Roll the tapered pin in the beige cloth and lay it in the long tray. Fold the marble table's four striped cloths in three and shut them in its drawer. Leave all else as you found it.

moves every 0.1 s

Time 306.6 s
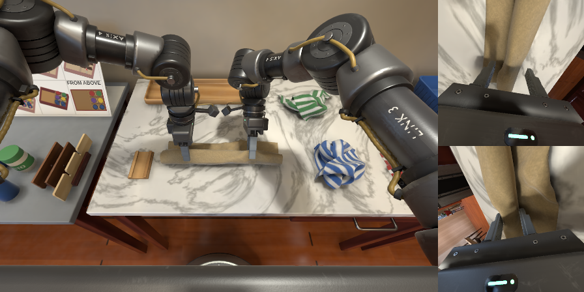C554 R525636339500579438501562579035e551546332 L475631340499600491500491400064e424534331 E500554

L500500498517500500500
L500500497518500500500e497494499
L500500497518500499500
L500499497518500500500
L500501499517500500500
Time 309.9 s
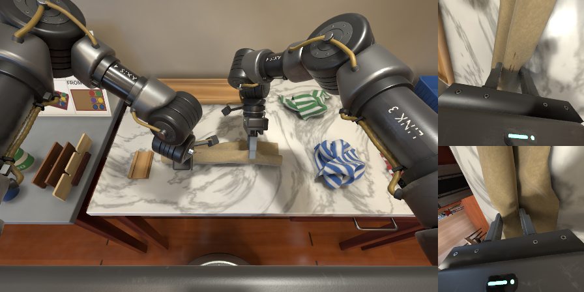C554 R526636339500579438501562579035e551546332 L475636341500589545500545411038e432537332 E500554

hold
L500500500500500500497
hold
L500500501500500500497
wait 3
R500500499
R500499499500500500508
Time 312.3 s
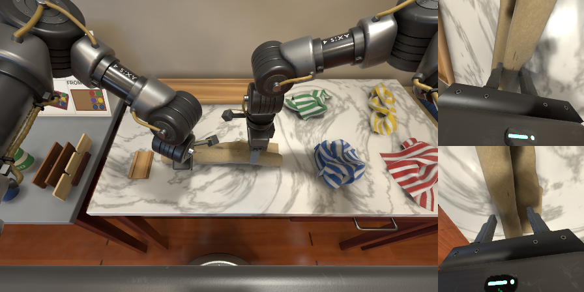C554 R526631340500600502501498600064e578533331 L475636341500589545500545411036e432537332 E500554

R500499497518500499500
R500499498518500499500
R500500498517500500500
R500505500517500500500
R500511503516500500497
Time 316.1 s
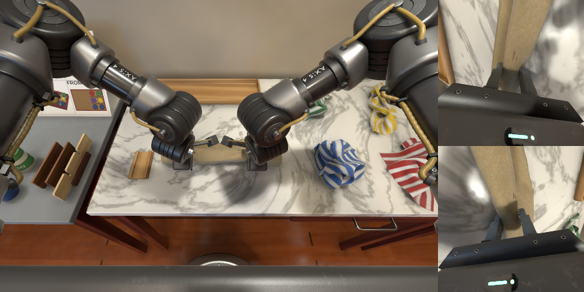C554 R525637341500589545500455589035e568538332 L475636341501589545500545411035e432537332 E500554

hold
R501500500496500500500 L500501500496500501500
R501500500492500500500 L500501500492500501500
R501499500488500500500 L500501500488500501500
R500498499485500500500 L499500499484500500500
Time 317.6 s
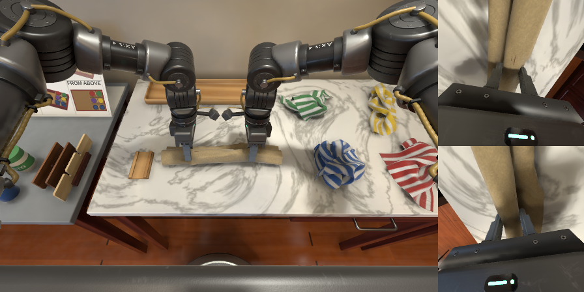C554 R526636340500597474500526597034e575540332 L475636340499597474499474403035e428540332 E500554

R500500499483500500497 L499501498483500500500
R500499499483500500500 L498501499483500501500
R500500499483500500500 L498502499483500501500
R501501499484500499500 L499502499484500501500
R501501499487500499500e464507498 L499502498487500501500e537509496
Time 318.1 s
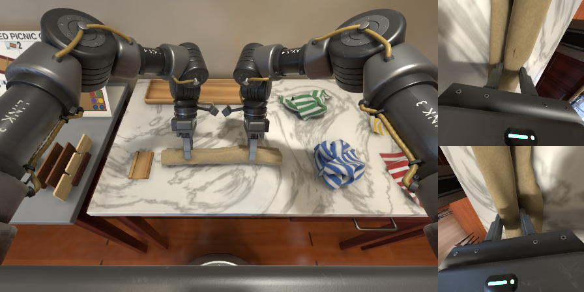C554 R526637339500584446500554584034e560546333 L475636339500584446500446416035e442546332 E500554

R500500500490500500500 L500501499490500501500
R500499500
hold
hold
hold
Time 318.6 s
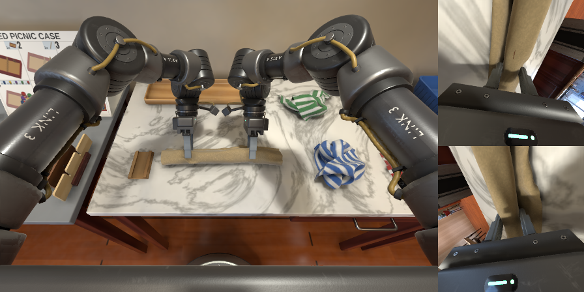C554 R526636339500579439500561579034e552547332 L475636339500579438500438421035e451547331 E500554

L499500499
L499500498500501500510
L499499497500501500507
L499498498500501500518
L500496500502500500500
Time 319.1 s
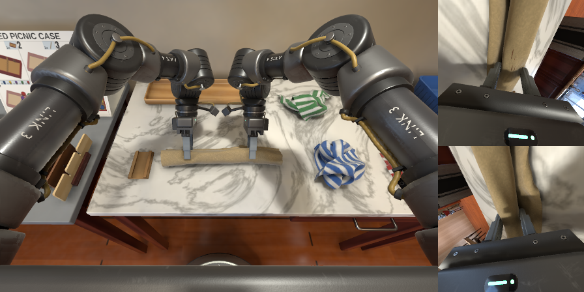C554 R526636339500579439500561579034e552547332 L475636339499579439499439421046e450547331 E500554

L500493502505500500522
L499489507510500500500
L499487509514500500500
L500491505516500500500
L501496501517500499500
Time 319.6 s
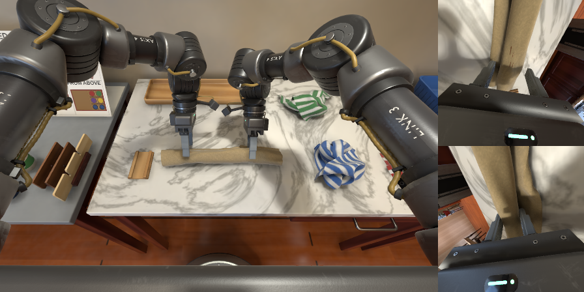C554 R526636339500579439500561579034e552547332 L475631341499589454499454411064e437539332 E500554

L501500498518500499500
L500500498518500499500
L500500497518500500500
L500500497518500500500
L500500497517500500500e489493498
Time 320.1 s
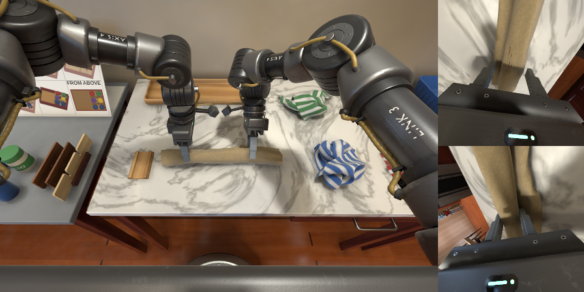C554 R526636339500579439500561579034e552547332 L475631340499599489499489401064e424536331 E500554

L500500498517500499500
L500500498518500499500
L500500497518500500500
L500499497518500500500e508492499
L501499498517500500500
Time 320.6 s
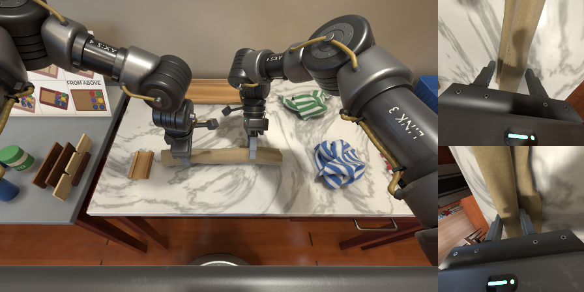C554 R526636339500579439501561579034e552546332 L475631339500598522499522402064e423532330 E500554

L500504500517500500500
L500510503516500500497
L500514504514500500500
L501513504511501500500
L500508503506501500500
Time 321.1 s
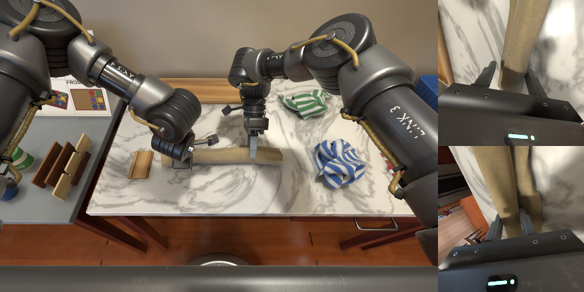C554 R526636339500579439501561579034e552546332 L475636340500589545498545411061e431537331 E500554

L499503501502500500500
hold
hold
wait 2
L500500500500500500497
hold
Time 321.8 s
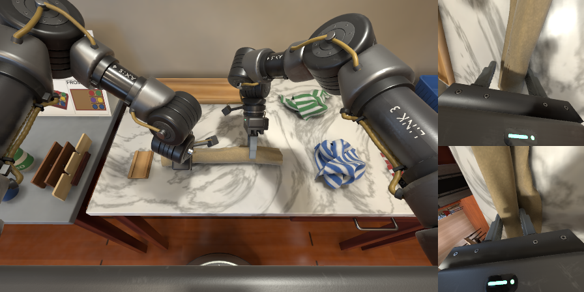C554 R526636339500579439500561579034e552546332 L475636341500589545499545411061e432538332 E500554

hold
L501500500500500500497
hold
L500500499500500500497
hold
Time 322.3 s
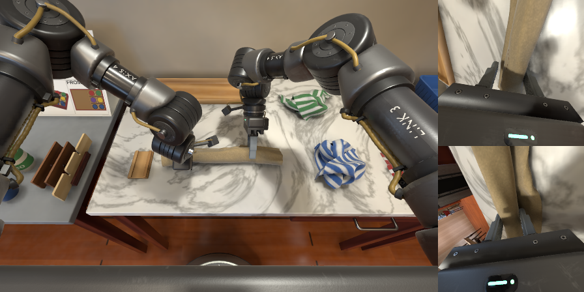C554 R526636339500579439501561579034e552546332 L475636341500589545499545411052e432538332 E500554

L500500500500500500497
hold
L500499500500500500497
hold
L500500500500500500497
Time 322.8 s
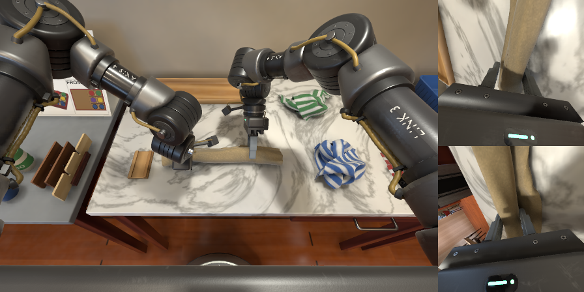C554 R526636339500579439501561579034e552546332 L475636341500589545499545411047e432537332 E500554

hold
R500500500500500500497 L500500500500500500497
hold
L500499500500500500497
hold
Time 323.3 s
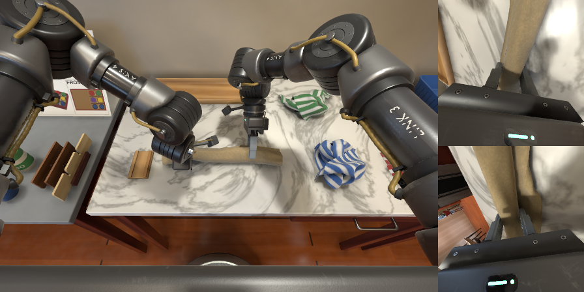C554 R526636339500579439501561579034e552547332 L475636341500589545499545411038e432538332 E500554

L500500500500500500497
hold
L500500499500500500497
hold
L500500500500500500497
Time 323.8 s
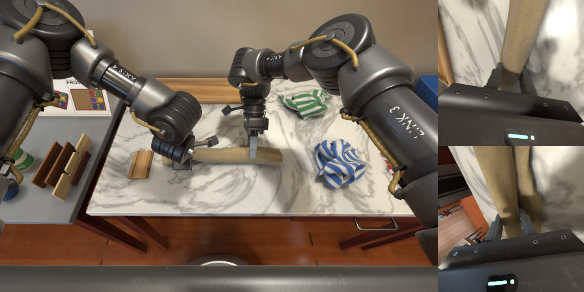C554 R526636339500579439501561579034e552547332 L475636341500589545499545411035e432538332 E500554

hold
hold
R500498499
R499497498499500500508
R499497498
R499496498500499501521
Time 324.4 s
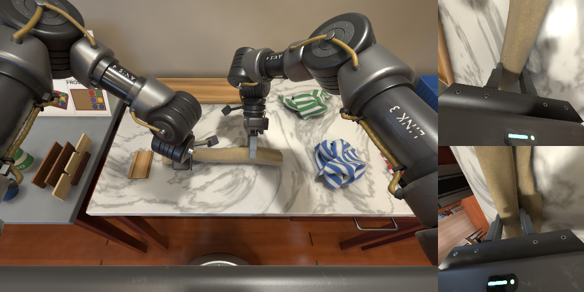C554 R525635339500579438501562579039e552546332 L475636341500589545499545411035e431538332 E500554

R500495500502499501500
R501493503504500500510
R501490506509500500500
R500487509513500500500
R500491506516500500500
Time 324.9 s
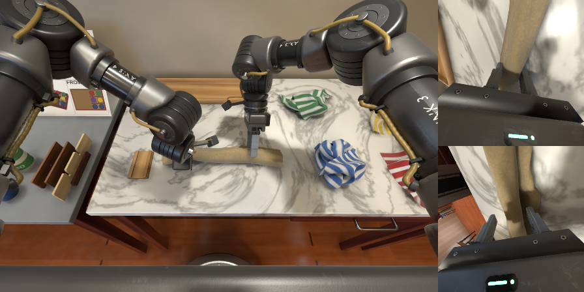C554 R526631341500586448500552586064e561540332 L475636341500589545499545411035e432538332 E500554

R500497501517500499500
R500500498518500500500
R500500497518500500500
R500500497518500500500
R500500498518500500500
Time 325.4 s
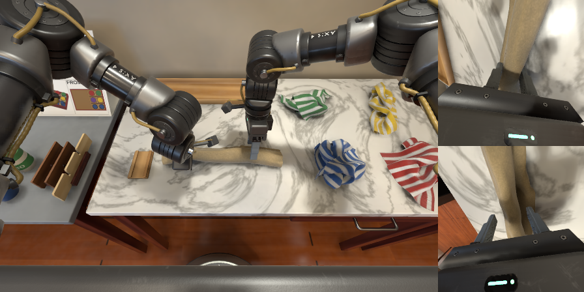C554 R526630340500598478500522598064e575535331 L475636341500589545499545411035e431538332 E500554

R500500498518500500500
R500500497518500500500
R499500497517500500500
R500500498517500500500
R500499498518500500500
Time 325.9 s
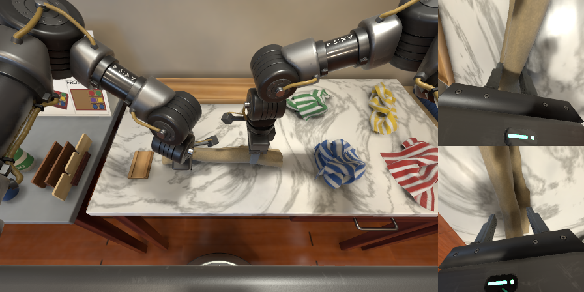C554 R525630339500600508500492600064e579533330 L475636341500589545499545411035e431538332 E500554

R500500498518500500500
R500505500517500500500
R500510503516500500500e479507503
R500513504514500500500
R500513504511500500500
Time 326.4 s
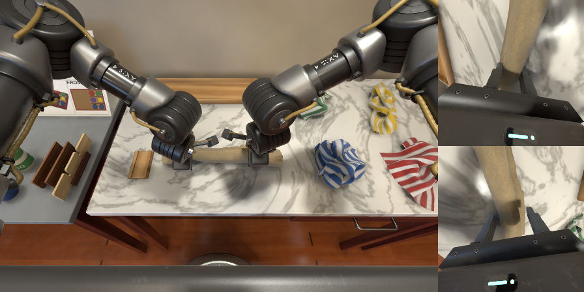C554 R525633340500592540501460592064e571535332 L475636341500589545499545411035e431538332 E500554

R500509503506500500500
hold
hold
hold
R500500499500500500497
hold
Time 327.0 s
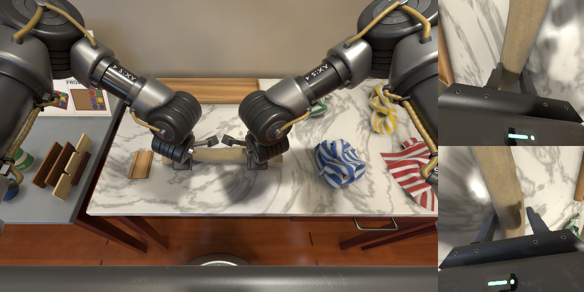C554 R525636341500589545501455589064e569537332 L475636341500589545499545411035e431538332 E500554

R500500500500500500497
hold
R500500500500500500497
hold
R500500500500500500497
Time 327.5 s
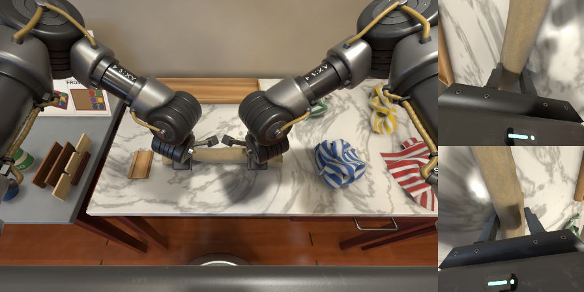C554 R525636341500589545501455589055e569537332 L475636341500589545499545411035e431538332 E500554

hold
R500500500500500500497
hold
R500499500500500500497
hold
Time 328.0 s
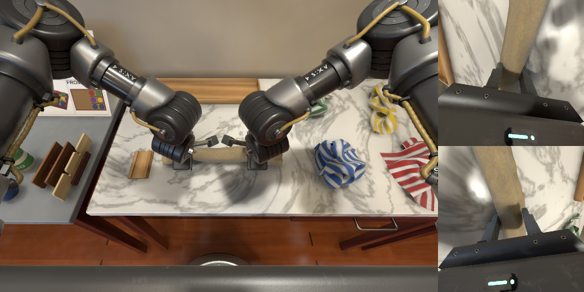C554 R525636341500589545501455589046e569537332 L475636341500589545499545411035e431538332 E500554

R500500500500500500497
hold
R500500500500500500497
hold
R500499500500500500497
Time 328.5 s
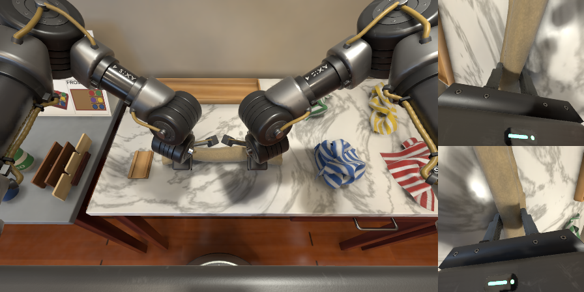C554 R525636341500589545501455589040e569537332 L475636341500589545499545411035e431538332 E500554

hold
R500500500500500500497
hold
R500500500500500500497
hold
R500500500500500500497
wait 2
R501500500497500500500 L500499500497500500500
